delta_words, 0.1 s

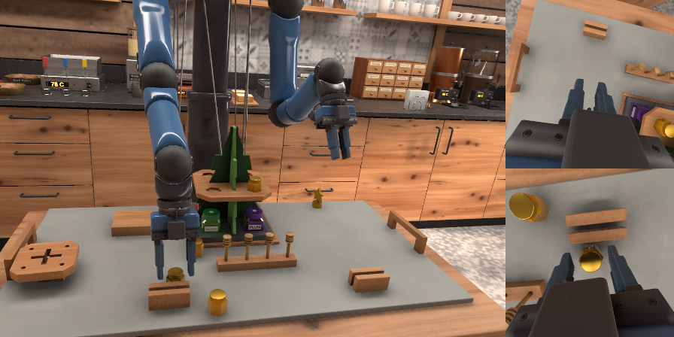R -124 482 678, 7 97 -24, -96 0 -29, 52. L 246 279 928, 16 85 -50, -96 2 -27, 20. Base. Camera 541, 3 34 94, 100 -8 0

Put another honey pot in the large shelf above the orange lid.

R right 0 close 40 L right 0 B500500500
